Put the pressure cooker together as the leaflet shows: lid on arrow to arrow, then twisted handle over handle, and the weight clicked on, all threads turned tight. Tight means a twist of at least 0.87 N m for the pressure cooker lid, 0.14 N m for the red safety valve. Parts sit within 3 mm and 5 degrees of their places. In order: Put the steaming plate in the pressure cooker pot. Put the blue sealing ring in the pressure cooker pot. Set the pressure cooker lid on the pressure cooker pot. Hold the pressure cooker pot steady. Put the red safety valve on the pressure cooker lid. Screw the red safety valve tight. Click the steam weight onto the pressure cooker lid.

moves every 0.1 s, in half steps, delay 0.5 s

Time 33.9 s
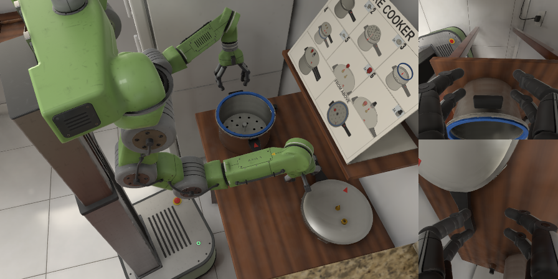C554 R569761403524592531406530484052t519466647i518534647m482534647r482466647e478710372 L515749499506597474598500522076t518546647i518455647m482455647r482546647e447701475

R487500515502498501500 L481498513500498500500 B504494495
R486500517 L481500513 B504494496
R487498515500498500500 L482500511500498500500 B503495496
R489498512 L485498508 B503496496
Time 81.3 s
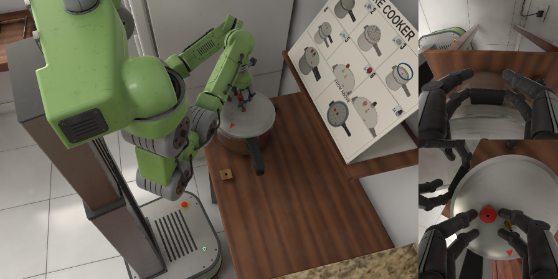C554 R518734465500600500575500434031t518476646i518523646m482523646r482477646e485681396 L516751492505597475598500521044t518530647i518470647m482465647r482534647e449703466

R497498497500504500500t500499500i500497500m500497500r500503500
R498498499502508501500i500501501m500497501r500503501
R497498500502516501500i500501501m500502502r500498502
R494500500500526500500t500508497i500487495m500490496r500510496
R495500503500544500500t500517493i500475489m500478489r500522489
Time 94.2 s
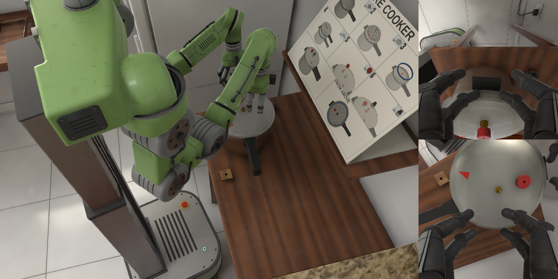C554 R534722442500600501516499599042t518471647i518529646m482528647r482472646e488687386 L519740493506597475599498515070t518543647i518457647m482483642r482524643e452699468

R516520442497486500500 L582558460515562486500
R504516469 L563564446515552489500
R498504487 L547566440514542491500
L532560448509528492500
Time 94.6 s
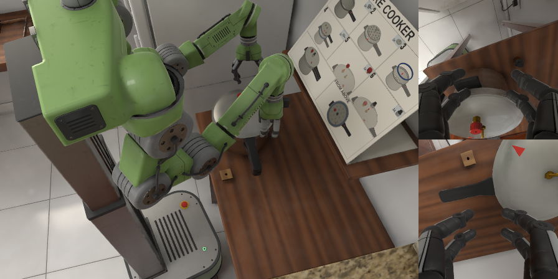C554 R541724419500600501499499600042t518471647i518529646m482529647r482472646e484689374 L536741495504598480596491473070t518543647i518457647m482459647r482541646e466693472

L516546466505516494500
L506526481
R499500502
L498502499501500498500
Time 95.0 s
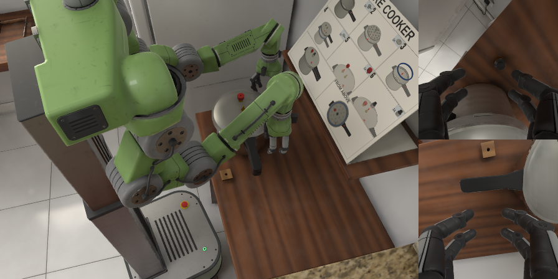C554 R543727411500600500493500600042t518471647i518529646m482529647r482472646e482690371 L551754485503599489577490437070t518543647i518457647m482458647r482543646e475693468

hold
Lt500498500i500502500m500502500r500498500e502514501
L500504500498500509500t500493500i500507500m500507500r500492500
L502512501494502522500t500488500i500512500m500512500r500488500
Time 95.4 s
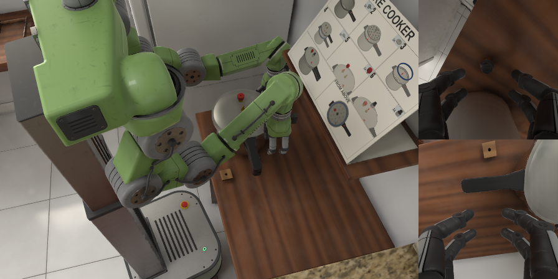C554 R543727411500600500493500600042t518471647i518529646m482529647r482472646e482690371 L554761481504599491572490431070t518543647i518457647m482458647r482543646e476695466

L504522501495502524500t500488500i500512500m500511500r500489500
L500540500497500519500t500494499i500509499m500509499r500491499
L498542499499500510500t500499500i500501500m500501500r500499500
L496532499t500497499i500504499m500504499r500497500
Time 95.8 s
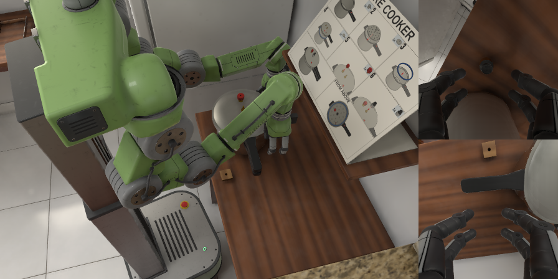C554 R543727411500600500493500600042t518471647i518529646m482529647r482472646e482691371 L554762481502600491572492431066t518541647i518459647m482460647r482540646e478696466

L496516499t500487497i500516496m500517496r500485497
Lt500499500i500502500m500502500r500499500
L498500499i500497501m500496501r500503501
hold
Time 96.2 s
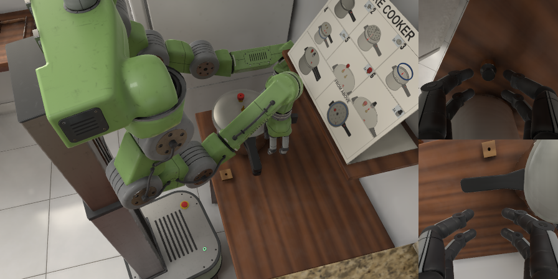C554 R544727411500600500493500600042t518471647i518529646m482529647r482472646e482691371 L554769481487598488572500430044t518530646i518470646m482471646r482529646e489689469

Lt500500501i500500501m500500501r500500501
Lt500492500i500508500m500509500r500492500
Lt500488500i500511500m500512500r500488500
Lt500488500i500512500m500512500r500488500
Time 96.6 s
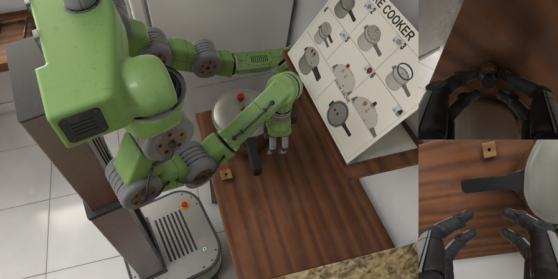C554 R543727411500600500493500600042t518471647i518529646m482529647r482472646e482691371 L554772481488598488572500430036t518527646i518475646m482475646r482525646e489689469

L496498499500498500500t500492500
Lt500493496i500512495m500510495r500490495
Lt500483491i500527486m500522488r500479488
L497500497t500474485i500538476m500531479r500469480
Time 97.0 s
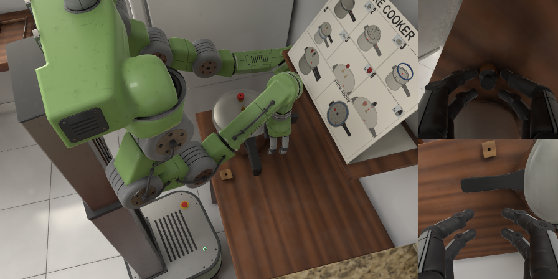C554 R543727411499600500493500600042t518471647i518529646m482529647r482472646e482691371 L554772481488598488572500430027t518521646i518479646m482479647r482521647e490689469

Li500536479m500523485r500477485
Lt500472486i500537479m500524486r500476486
L497496500500502500500
L496478502
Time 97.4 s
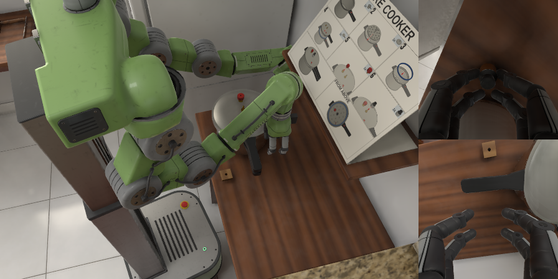C554 R543727411500600500493500600042t518471647i518529646m482529647r482472646e482691371 L554772480488598488572500431022t518519646i518482646m482494642r482507642e489689469

L495456506498500499500
L487432521497496497500
L477414538497492497500
L472400542497486500500
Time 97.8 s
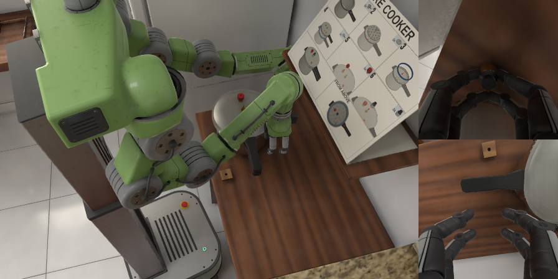C554 R543727411500600500493500600042t518471647i518529646m482529647r482472646e482691371 L554772480488598488572500431020t519518646i518482646m482496641r482505641e489689469

L468392533497484500500
L468392504499482502500
L463394470500480503500
L457406443500478503500
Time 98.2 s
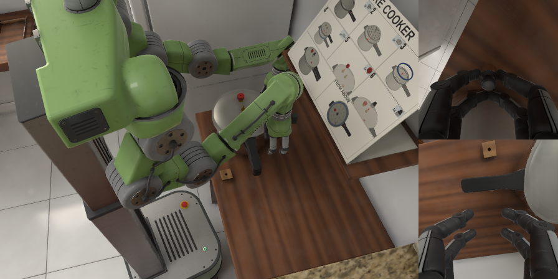C554 R543727411499600500493500600042t518471647i518529646m482529647r482472646e482691371 L552759485490599486574498433020t519518646i518482646m482496642r482505641e484690470

L447420427500476503500
L438440416500474506500
L432460408500474506500
L433486407499474504500
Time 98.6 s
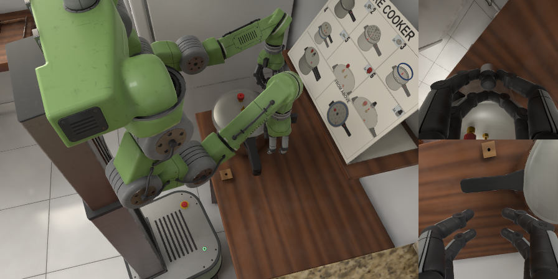C554 R543727411499600500493500600042t518471647i518529646m482529647r482472646e482691371 L545736486493599484582497443020t519518646i518482646m482496642r482505641e477685470

L437508408498474506500
L451522428498480506500
L468526451499486504500
L483520474
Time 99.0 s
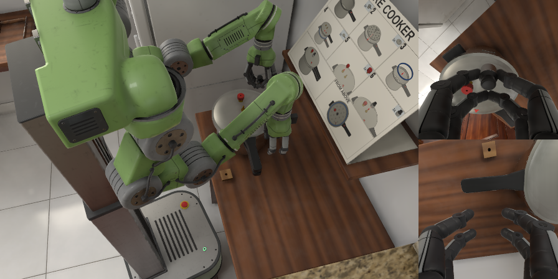C554 R543727411499600500493500600042t518471647i518529646m482529647r482472646e483691371 L533723469496599484592498460020t519518646i518482646m482496642r482505641e463683461

hold
hold
hold
hold
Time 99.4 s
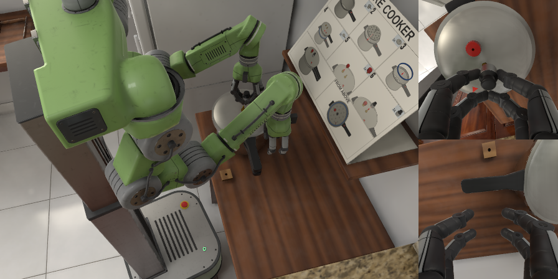C554 R543727411500600500493500600042t518471647i518529646m482529647r482472646e483691372 L523726454497599483597499475020t519518646i518482646m482496642r482505641e452689456

L497502500
L497508500497500500500
L496510502
L496510502e496504502
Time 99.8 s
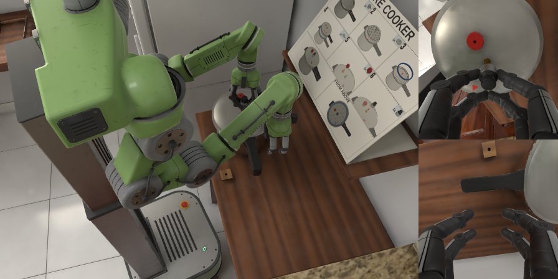C554 R543727411500600500493500600042t518471647i518529646m482529647r482472646e483691372 L522727453496598483597500475020t519518646i518482646m482496642r482505641e452689455

L497510500e497502500
L498508499e497502500
L498508499e497502500
L498508499e497502500
L499510502e497502500
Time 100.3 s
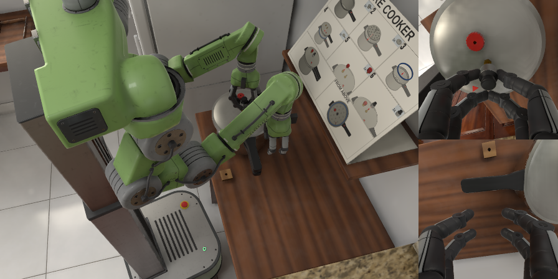C554 R543727411500600500493500600042t518471647i518529646m482529647r482472646e483691372 L522729453496598482597500475020t519518646i518482646m482496642r482505641e451691456

L497510500e497502500
L498510499e497502500
L498508499e497500500
L498508499498500499500e497500500
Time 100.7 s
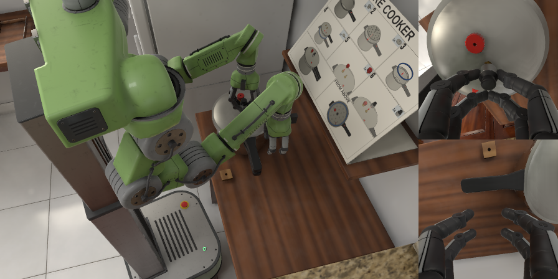C554 R543727411500600500493500600042t518471647i518529646m482529647r482472646e483691372 L521731453496598482597500475020t519518646i518482646m482496642r482505641e451691456

L498508499e497502500
L497510500
L497514500
L498518499
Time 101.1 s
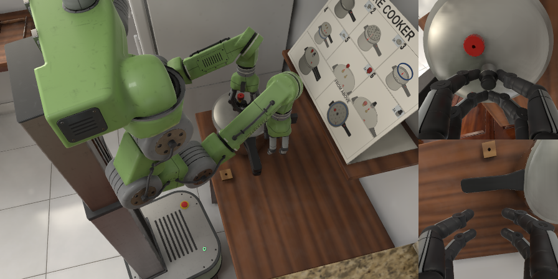C554 R543727411500600500493500600042t518471647i518529646m482529647r482472646e483691372 L522734453495598481597500475020t519518646i518482646m482496642r482505641e450691455

L497522500
L497524500
L497526500
L497528500
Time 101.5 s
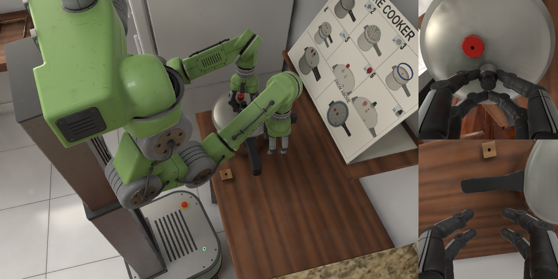C554 R543727411500600500493500600042t518471647i518529646m482529647r482472646e483691372 L522734453496598481597499475020t519517645i518482646m482496642r482505641e450691456

L497522500
L497514500
L497510500
L497504500
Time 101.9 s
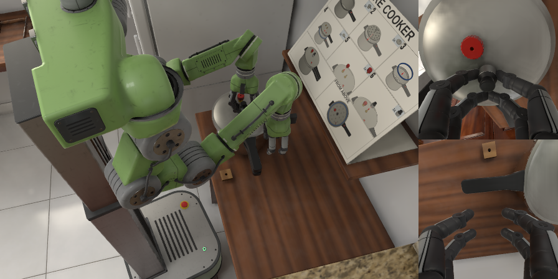C554 R543727411500600500493500600042t518471647i518529646m482529647r482472646e483691372 L522735453497598482597498475020t518516645i518481645m482496642r482505641e450692455

L496500499
L497496500
L497496500
hold
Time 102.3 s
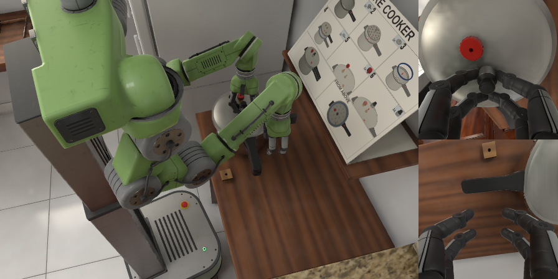C554 R543727411500600500493500600042t518471647i518529646m482529647r482472646e483691372 L522736453497598482597499475020t518516645i518481645m482496642r482505641e450692455

hold
L498498499t500481492i500529487m500517490r500483491
L498500499t500494498i500509498m500505498r500495498
Lt500501500i500499500m500499500r500501500
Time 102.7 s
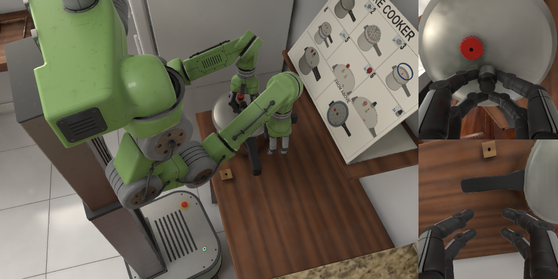C554 R544727411499600500493500600042t518471647i518529646m482529647r482472646e483691372 L522736453496598481597499475020t518516645i518481646m482496642r482505641e450692456

L498498499t500501500m500499500
L498484499t500501500i500499500m500499500r500501500
L500466500t500502500i500499500m500498500r500502500
L500452503t500507500i500494500m500491501r500509501
L503450508t500513500i500488499m500480503r500519503
L516456533502500501500t500517501i500483500m500474504r500525504
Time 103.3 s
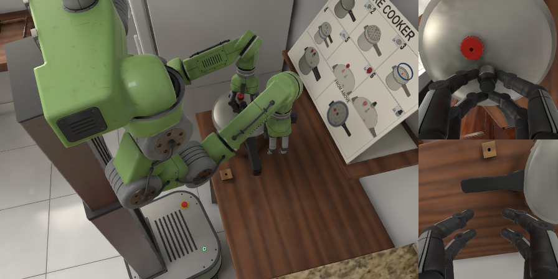C554 R543727411500600500493500600042t518471647i518529646m482529647r482472646e483691372 L522735453496598481597499475024t518519645i518479646m482494642r482507642e450692456

L530466560504500501500t500519501i500482500m500473503r500526503
L538480581t500518500i500483500m500476501r500523501
L540492588506500500500t500510500i500490500
L533502593507500498500r500509500
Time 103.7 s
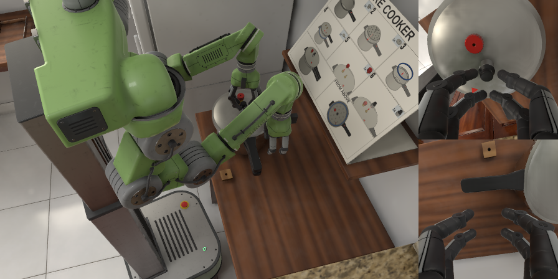C554 R543727411500600500493500600042t518471647i518529646m482529647r482472646e483691372 L523726454496598481597499475043t518529646i518470646m482481644r482520644e451686456

L526512592508500497500i500499500
L522518591508500497500e528498532
L521518588508500494500e526496534
L517514571507500495500
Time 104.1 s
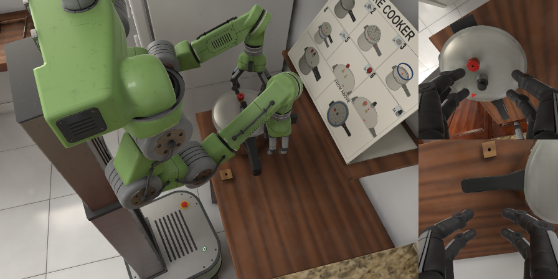C554 R543727411500600500493500600042t518471647i518529646m482529647r482472646e483691372 L530722470495598483597501475079t518547646i518453647m482455647r482544646e461679461

L513510549505500497500
L506506524
L500502506
hold
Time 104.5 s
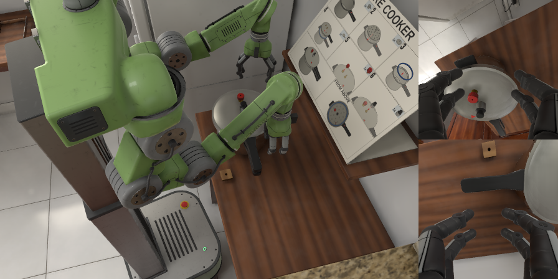C554 R543727411500600500493500600042t518471647i518529646m482529647r482472646e482691371 L535725490497599488597500475080t518548646i518452647m482453646r482548647e467678469

hold
hold
hold
hold
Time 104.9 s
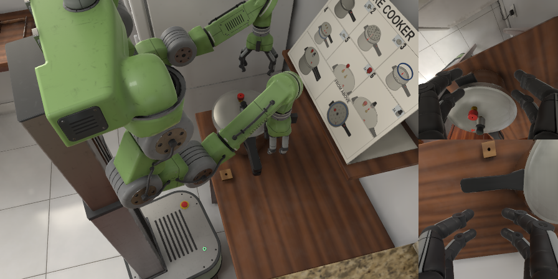C554 R543727411500600500493500600042t518471647i518529646m482529647r482472646e482691371 L538727497498599490597500475080t518548646i518452647m482453646r482548647e469678471

hold
hold
hold
hold
